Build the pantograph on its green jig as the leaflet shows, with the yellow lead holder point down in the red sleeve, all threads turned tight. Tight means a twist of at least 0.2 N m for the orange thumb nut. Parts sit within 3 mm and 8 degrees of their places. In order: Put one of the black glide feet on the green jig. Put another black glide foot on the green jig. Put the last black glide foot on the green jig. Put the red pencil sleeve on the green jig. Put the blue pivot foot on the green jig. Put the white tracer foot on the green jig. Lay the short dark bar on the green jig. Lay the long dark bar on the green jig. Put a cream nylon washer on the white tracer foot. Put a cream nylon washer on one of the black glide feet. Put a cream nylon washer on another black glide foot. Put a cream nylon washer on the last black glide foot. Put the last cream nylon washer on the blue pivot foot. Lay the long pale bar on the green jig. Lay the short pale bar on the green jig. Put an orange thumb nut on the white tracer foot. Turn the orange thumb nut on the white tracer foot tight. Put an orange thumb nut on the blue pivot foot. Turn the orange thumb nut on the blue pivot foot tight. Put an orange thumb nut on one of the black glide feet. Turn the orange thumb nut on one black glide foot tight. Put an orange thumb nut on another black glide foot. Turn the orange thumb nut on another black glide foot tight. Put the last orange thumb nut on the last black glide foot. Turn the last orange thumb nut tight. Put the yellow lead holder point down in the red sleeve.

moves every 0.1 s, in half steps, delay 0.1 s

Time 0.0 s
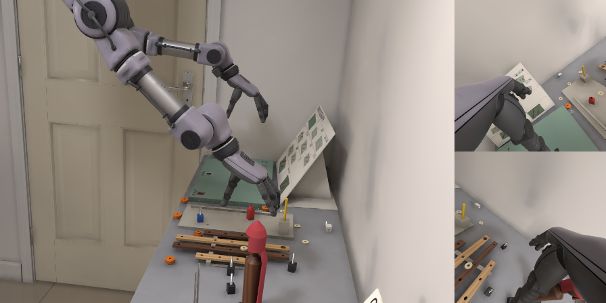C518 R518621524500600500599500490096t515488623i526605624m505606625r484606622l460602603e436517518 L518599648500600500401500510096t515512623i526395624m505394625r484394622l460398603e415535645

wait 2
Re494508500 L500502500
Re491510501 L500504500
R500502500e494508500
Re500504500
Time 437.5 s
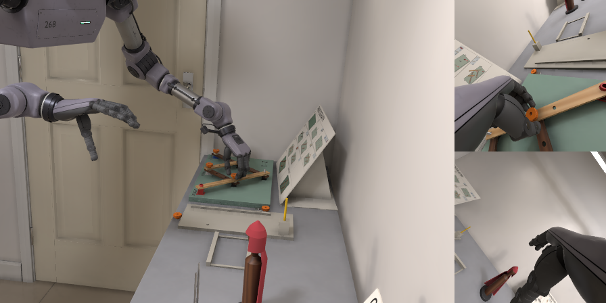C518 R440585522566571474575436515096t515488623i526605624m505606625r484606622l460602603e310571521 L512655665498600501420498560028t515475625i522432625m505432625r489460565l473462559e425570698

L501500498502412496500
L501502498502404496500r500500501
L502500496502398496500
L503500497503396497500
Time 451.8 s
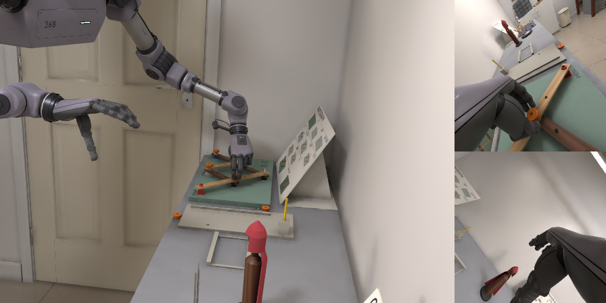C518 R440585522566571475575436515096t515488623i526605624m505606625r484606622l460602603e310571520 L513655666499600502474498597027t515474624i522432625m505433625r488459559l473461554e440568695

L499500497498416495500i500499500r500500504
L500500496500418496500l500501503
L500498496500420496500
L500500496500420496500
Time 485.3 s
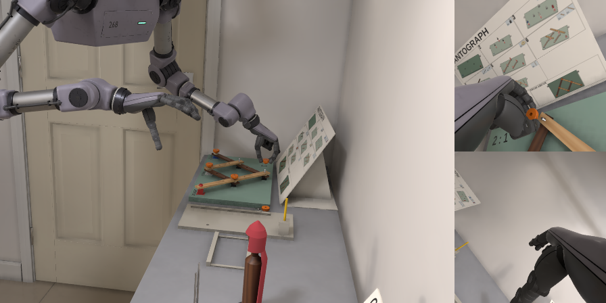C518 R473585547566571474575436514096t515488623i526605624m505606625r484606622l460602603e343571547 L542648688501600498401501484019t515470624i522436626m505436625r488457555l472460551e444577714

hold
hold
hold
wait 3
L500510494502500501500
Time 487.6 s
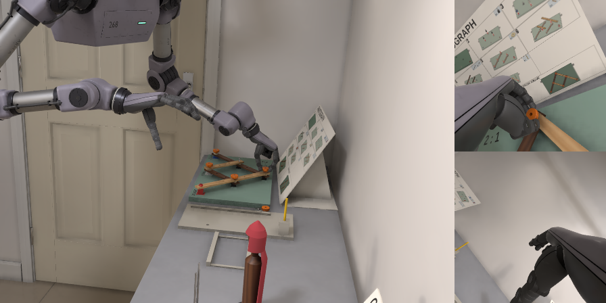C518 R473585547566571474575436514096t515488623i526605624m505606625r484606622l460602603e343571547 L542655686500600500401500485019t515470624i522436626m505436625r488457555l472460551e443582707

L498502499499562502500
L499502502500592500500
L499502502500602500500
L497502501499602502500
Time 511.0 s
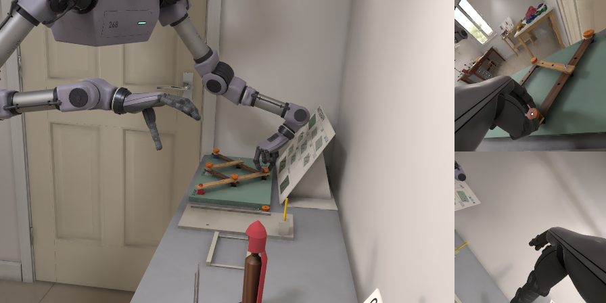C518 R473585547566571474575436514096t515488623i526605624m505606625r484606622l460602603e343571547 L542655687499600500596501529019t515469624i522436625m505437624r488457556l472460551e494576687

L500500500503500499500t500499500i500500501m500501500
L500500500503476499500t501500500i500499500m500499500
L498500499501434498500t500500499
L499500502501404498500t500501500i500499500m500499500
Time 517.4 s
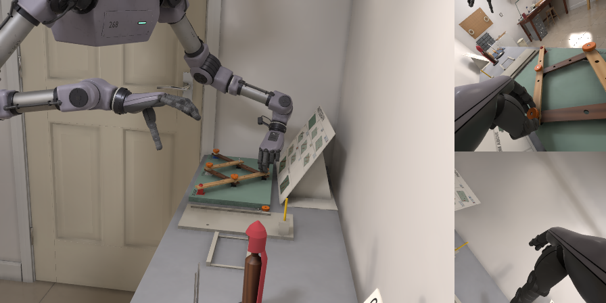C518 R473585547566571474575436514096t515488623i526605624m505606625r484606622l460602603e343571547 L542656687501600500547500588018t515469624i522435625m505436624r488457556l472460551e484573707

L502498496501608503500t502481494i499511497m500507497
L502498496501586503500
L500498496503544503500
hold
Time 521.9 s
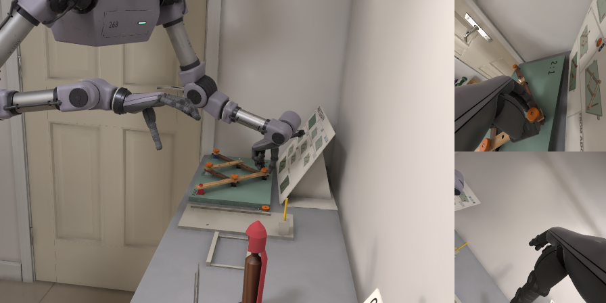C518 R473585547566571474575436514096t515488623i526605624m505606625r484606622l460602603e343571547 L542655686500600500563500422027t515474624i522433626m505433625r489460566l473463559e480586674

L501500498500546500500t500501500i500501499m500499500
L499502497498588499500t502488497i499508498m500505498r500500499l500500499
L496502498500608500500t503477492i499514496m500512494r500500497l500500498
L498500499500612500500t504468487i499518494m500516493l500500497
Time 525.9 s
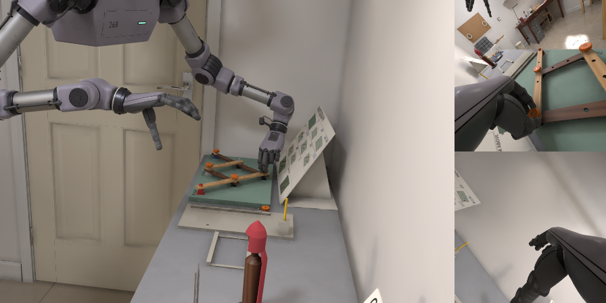C518 R473585547566571474575436514096t515488623i526605624m505606625r484606622l460602603e343571547 L542656687500600499543501590016t519469624i522436626m505439625r488457556l472460551e483573708

hold
L500500500502522501500
L500500500502542501500t500462481
L501500498500552500500
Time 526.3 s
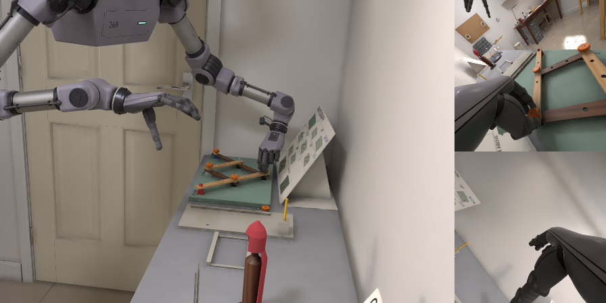C518 R473585547566571474575436514096t515488623i526605624m505606625r484606622l460602603e343571547 L541656687500600499548500588017t517469624i522436626m505438625r488457556l472460551e484573707

L500500500500552500500
L498500499500554500500
L498500499502550501500
L500500500502532501500
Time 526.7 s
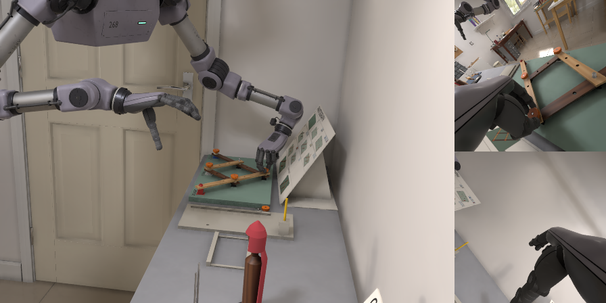C518 R473585547566571474575436514096t515488623i526605624m505606625r484606622l460602603e343571547 L542656686500600499577500564017t517469624i522436626m505439625r488457556l472460551e490575697

Lt499462481m500515493
hold
hold
hold
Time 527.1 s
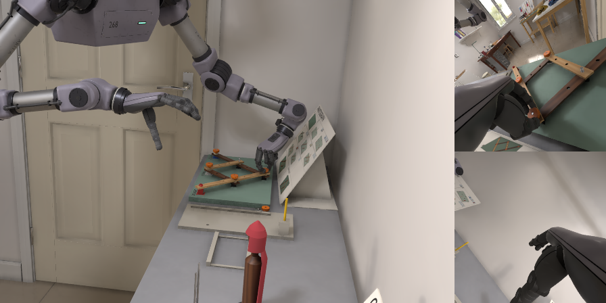C518 R473585547566571474575436514096t515488623i526605624m505606625r484606622l460602603e343571547 L542656686500600499584500553016t516469623i522436626m505439625r488457556l472460551e492575693

Lt500463482
L497500501
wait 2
Lt500472488i499518493m500511495
Lt500490497i500506498m500504498
Lt500501500i500499500m500499500
hold
L498500504t499500500m500499500
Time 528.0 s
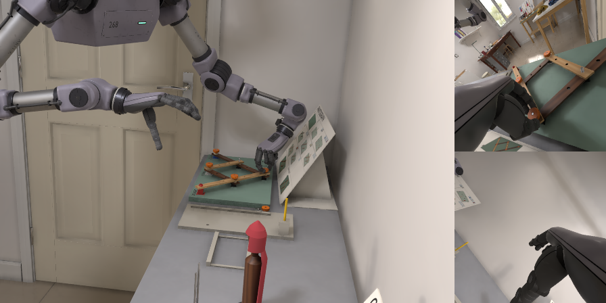C518 R473585547566571474575436514096t515488623i526605624m505606625r484606622l460602603e343571547 L542656686500600500585500553020t516471624i522434626m505438625r488457556l472460551e492575693

Lt499500500i500499500m500499500
Lt499502500i500497500m500497500
Lt500506500i501494500m500492500r500501503l500501502
Li500496500m500492500r500502506l501502505
Lt500503500r500503507l501502507
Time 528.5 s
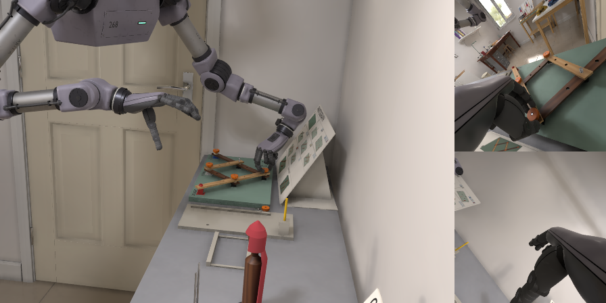C518 R473585547566571474575436514096t515488623i526605624m505606625r484606622l460602603e343571547 L541656687500600500585500553026t515474624i522431626m505434625r488457556l472460551e492575693

L501500498i500501499m500499500r500502506
Lm500501500r500501504l500500504
L501496498500498500500i500501500r500500503
L500480489500492500500m500501500
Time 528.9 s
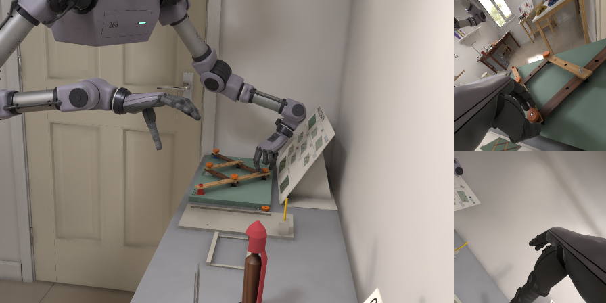C518 R473585547566571474575436514096t515488623i526605624m505606625r484606622l460602603e343571547 L541656687500600500585500553032t515477624i523430625m505429625r489460564l473462558e492575693

L498466478500480500500
L496470451500454500500
L494484424500428500500
L493492406500414500500
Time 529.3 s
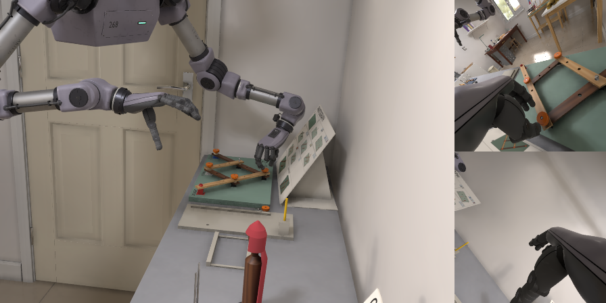C518 R473585547566571474575436514096t515488623i526605624m505606625r484606622l460602603e343571547 L541651682500600500575499566032t515477624i523430626m505430625r489460566l473462559e487575699

L491496399498408499500
L491498399496406498500
L491500399496408498500
L493504400498408499500
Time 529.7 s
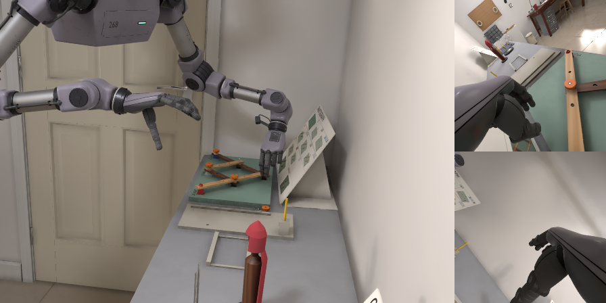C518 R473585547566571474575436514096t515488623i526605624m505606625r484606622l460602603e343571547 L540649661500600501520499598032t515477624i523430626m505430625r489460566l473462559e474579705

L494504398498406499500
L494504403499412497500
L494506409499416497500
L496510420501426498500
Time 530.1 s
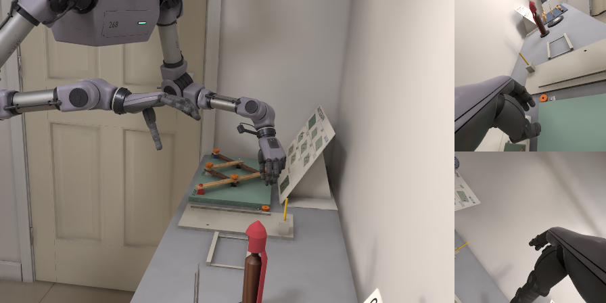C518 R473585547566571474575436514096t515488623i526605624m505606625r484606622l460602603e343571547 L539650641499600500456499590032t515477624i523430626m505430625r489460566l473462559e456588691

L496512436501440498500
L497522455501460498500
L498532478501480498500
L499524491503492499500
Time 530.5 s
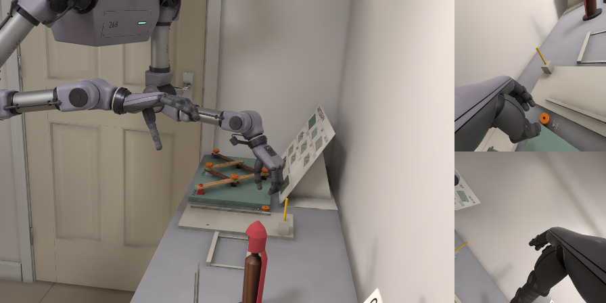C518 R473585547566571474575436514096t515488623i526605624m505606625r484606622l460602603e343571547 L538653627499600499422500563032t515477624i523430626m505430625r489460566l473462559e445592670

hold
L501500498501500498500
hold
hold
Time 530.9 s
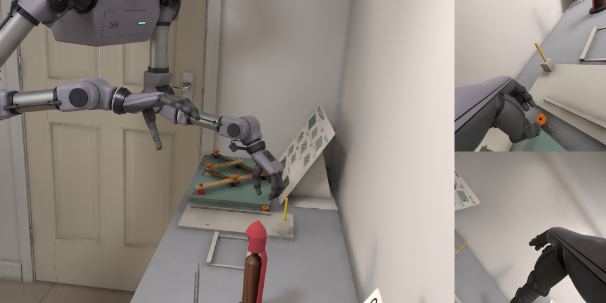C518 R473585547566571474575436514096t515488623i526605624m505606625r484606622l460602603e343571547 L538656626500600500420500560032t515477624i523430626m505430625r489460566l473462559e445592667

hold
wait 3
Lt500498500i500505499m500503500
Lt500496500i499506499m500505500
Li499506500
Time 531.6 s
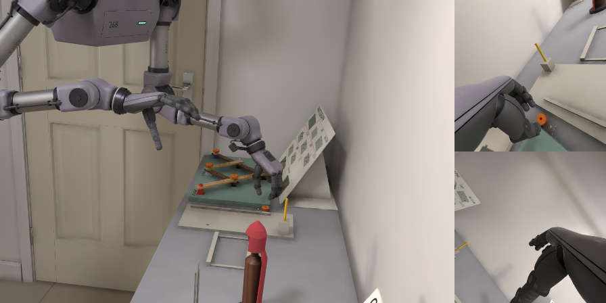C518 R473585547566571474575436514096t515488623i526605624m505606625r484606622l460602603e343571547 L538656627500600500420500560029t515476624i522433625m505432625r489460566l473462559e445592667

Lt500497500m500505500
Lt500497500i500504500m500505500
Lt500497500i500505500m500505500
Lt500497500i500505500m500505500
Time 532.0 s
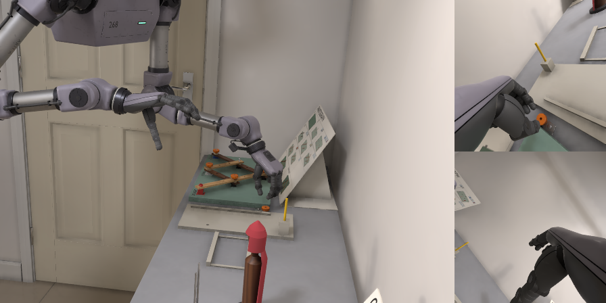C518 R473585547566571474575436514096t515488623i526605624m505606625r484606622l460602603e343571547 L538656627500600500420500560019t515472624i522438625m505438625r489460566l473462559e445592667

Lt500496500i500505500m500505500
Li499505500m500505500
Lt500496500i499505500m500505500
Lt500496500i499505500m500505500
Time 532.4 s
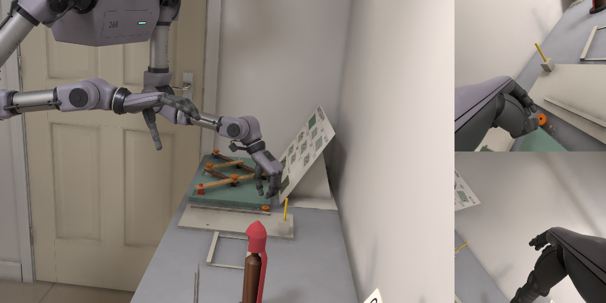C518 R473585547566571474575436514096t515488623i526605624m505606625r484606622l460602603e343571547 L538656626500600500420500560009t515468624i521444626m505444625r489460566l473462559e445592667

Li500504500m500505500
Lt500496501
Lt500496501
Lt500495500
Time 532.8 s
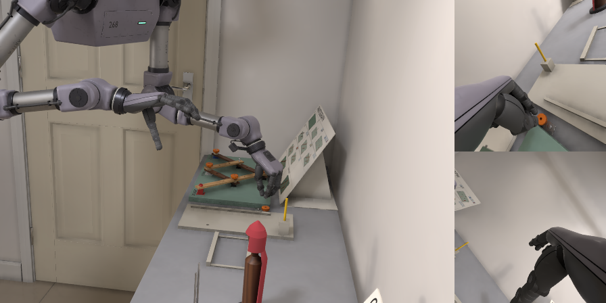C518 R473585547566571474575436514096t515488623i526605624m505606625r484606622l460602603e343571547 L538656626500600500420500560000t515464625i521449626m505449625r489460566l473462559e445592667

Lt500495500i500501500
Lt501494498i500503499m500502499
Lt501489496i499506497m500505497r500500497l500500498
L501512498500498500500t501487495i499507497m500506497
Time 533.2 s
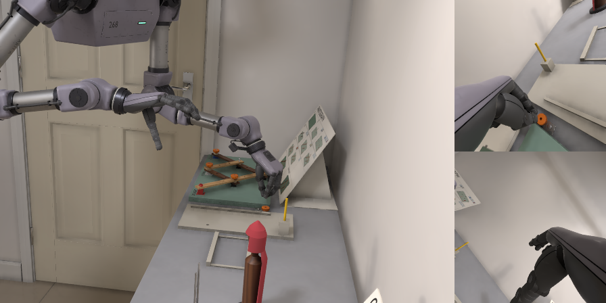C518 R473585547566571474575436514096t515488623i526605624m505606625r484606622l460602603e343571547 L538656626500600500420500560000t515460625i521449626m505450625r489460566l473462559e445592667

L503534497t501491497i500505498m500503498r500500497l500500497
L503544497500498500500t501497499i500503499m500501500r500500497
L503540499r500500497l500500498
L504526500m500501500l500499498
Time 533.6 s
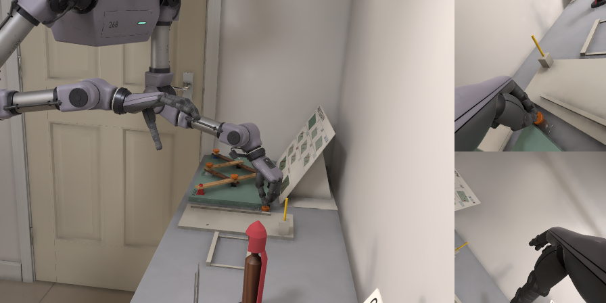C518 R473585547566571474575436514096t515488623i526605624m505606625r484606622l460602603e343571547 L539662626500600500419500559000t515459624i521449625m505451625r489460562l473462556e446592666

L512512498r500499499
L515506500t501493498i500504499m500502499
L517506500t501487495i499507497m500505497
L513506501t502483493i499509496m500507496r500499498l500499499
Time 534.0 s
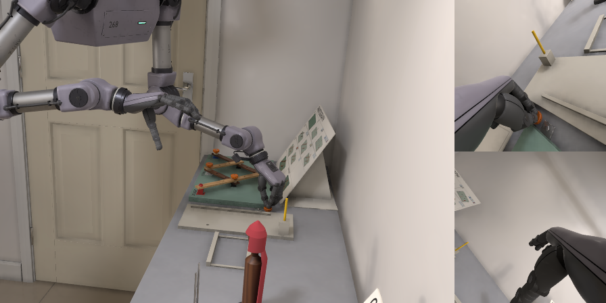C518 R473585547566571474575436514096t515488623i526605624m505606625r484606622l460602603e343571547 L541664626500600500419500559000t515459624i521450625m505451625r488459560l473461554e449592665

Lr500499497l500499498
L500502500m500505497
L497494501r500499498l500499498
L497490501
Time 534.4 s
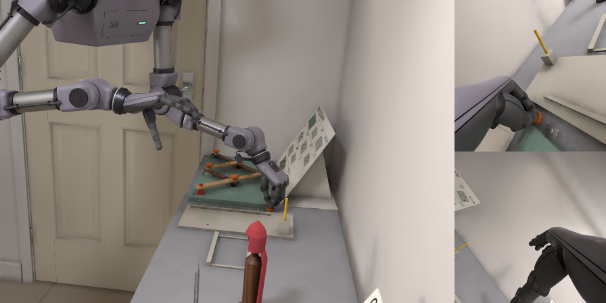C518 R473585547566571474575436514096t515488623i526605624m505606625r484606622l460602603e343571547 L543664626500600500419500559000t515458623i521450625m505453624r488458557l472460552e451592665

Lr500499499
Ll500500499
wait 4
L501500498t501492497i500505498m500502499r500499498l500499498
Lt500498500i500502500m500499501r500500499l500500499
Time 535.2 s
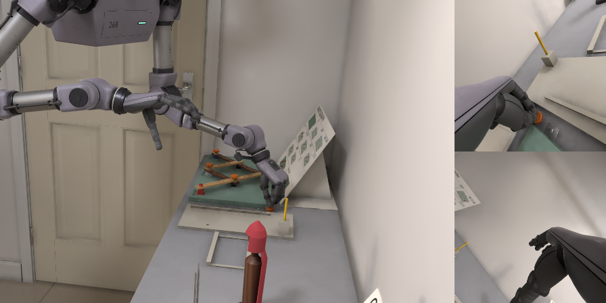C518 R473585547566571474575436514096t515488623i526605624m505606625r484606622l460602603e343571547 L543663626500600500419500559000t515458623i521449625m505452624r488457556l472460551e450592665

Lt500498499r500501501l500501502
Lt500498499i500502499r500502504l500502504
hold
L500496500500498500500i500501500r500501503l500501502
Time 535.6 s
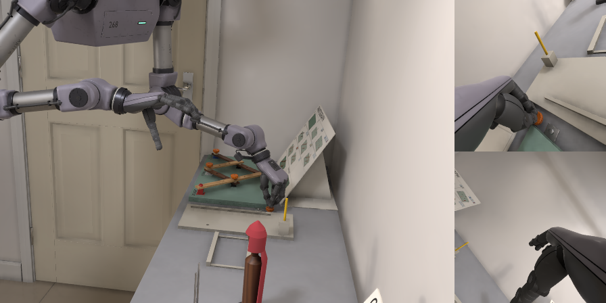C518 R473585547566571474575436514096t515488623i526605624m505606625r484606622l460602603e343571547 L543663626500600500419500559000t514460624i521450625m505451625r488458558l472461553e450592665

L500482500500490500500t500501500i501493502m500495501r500501503l500501502
L497466501498480499500t500510500i501486501m500485501r500501505l500501504
L496466500498470499500t500517500i502481500m500484500r500501505l500501505
L495480502500464500500i502484499m500484500r500501505l500501504
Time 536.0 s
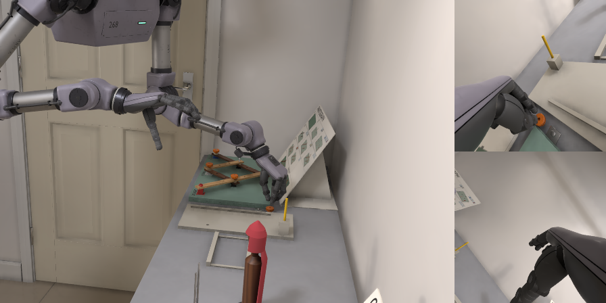C518 R473585547566571474575436514096t515488623i526605624m505606625r484606622l460602603e343571547 L542658626500600499413501550007t514465624i521443627m505443626r489459562l473462556e448592665

L496502500500474500500
L498516499500488500500l500500501
L500516500t501500501i500500499
hold
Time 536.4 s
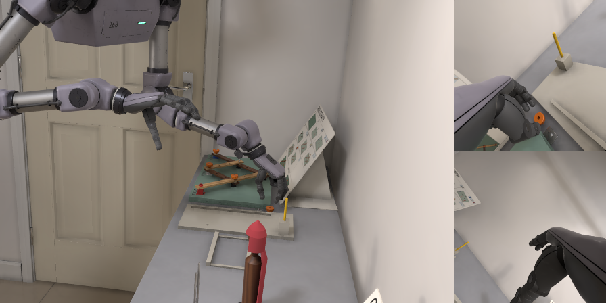C518 R473585547566571474575436514096t515488623i526605624m505606625r484606622l460602603e343571547 L542659626500600499407500536032t514477624i523429626m505430626r489460566l473463559e445592662

hold
hold
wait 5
L504518502500498500500
L506536502498498499500
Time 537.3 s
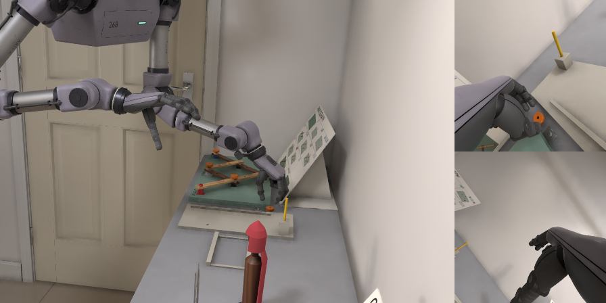C518 R473585547566571474575436514096t515488623i526605624m505606625r484606622l460602603e343571547 L542659626500600499407500536031t515476625i523430625m505430626r489460566l473463559e445592661

L504540502
L500532500
L500518500
hold
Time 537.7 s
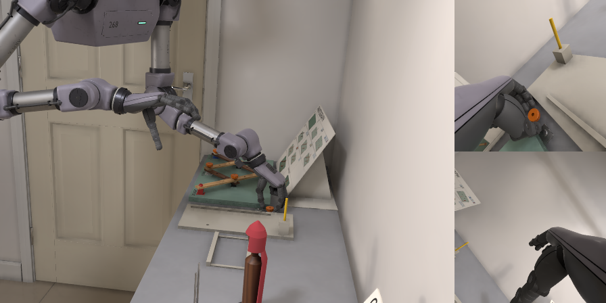C518 R473585547566571474575436514096t515488623i526605624m505606625r484606622l460602603e343571547 L542666626500600498406501535031t515476625i523430625m505430626r489460566l473463559e448592661

hold
Lt500499499
Lt500495499m500502499
Lt500493500i500503501m500505500
Lt500495500m500505500
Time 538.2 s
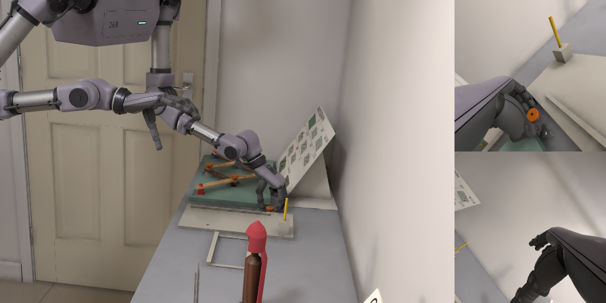C518 R473585547566571474575436514096t515488623i526605624m505606625r484606622l460602603e343571547 L542667626500600498406500535031t515477624i523430625m505431625r489460566l473463559e448592661

L500504500t500494500i500504500m500504500
Lt500492499i499506500m500504500
Lt500492498i500503499m500502499r500500499
Lt500487497i500504499m500504499r500500497l500500498
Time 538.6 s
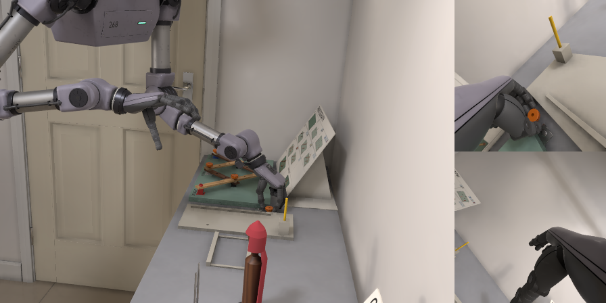C518 R473585547566571474575436514096t515488623i526605624m505606625r484606622l460602603e343571547 L542667626500600499406500535024t515475625i522436626m505437625r489460566l473463559e448592661

Lt501485496i500505498m500505498
Lt501487497i500506498r500500497l500500497
Lm500505498r500500497
Ll500500498
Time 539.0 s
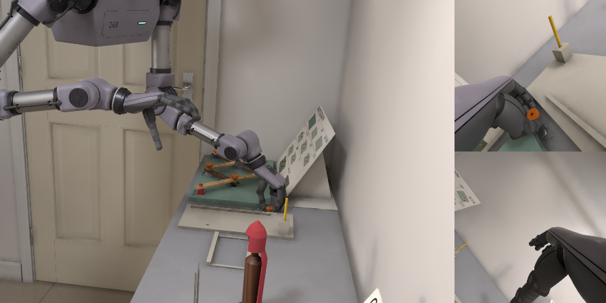C518 R473585547566571474575436514096t515488623i526605624m505606625r484606622l460602603e343571547 L543667626500600498406501535019t515471624i522436625m505438625r489460563l473462557e448592661

Lr500500497l500500498
Lr500500497l500500498
L498498499
L499476502r500499497l500499498
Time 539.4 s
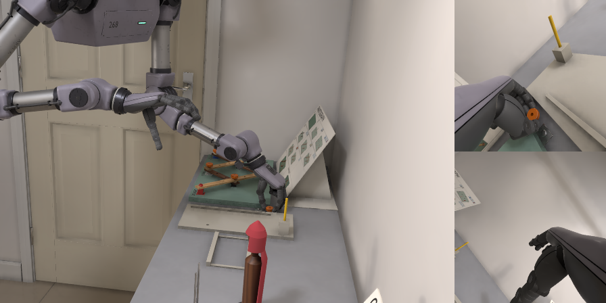C518 R473585547566571474575436514096t515488623i526605624m505606625r484606622l460602603e343571547 L542667626500600498406501535019t515471624i522436625m505438625r489460559l473462554e448592661

L500448504500498500500
L502428522500486500500
L500424541500474500500r500499499l500499498
L499436560502464501500
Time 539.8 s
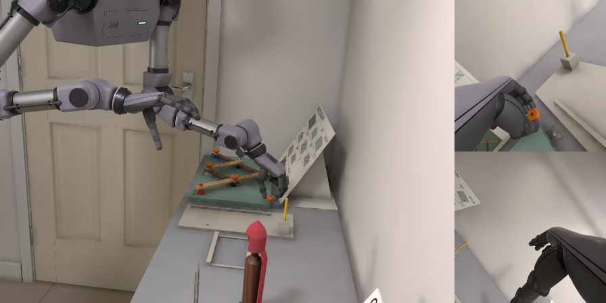C518 R473585547566571474575436514096t515488623i526605624m505606625r484606622l460602603e343571547 L542655629501600498404501529019t515471624i522436625m505438625r488459557l473462553e445592663

L500462565502462501500
L501488556500466500500
L500504543500474500500
L501508524502484501500
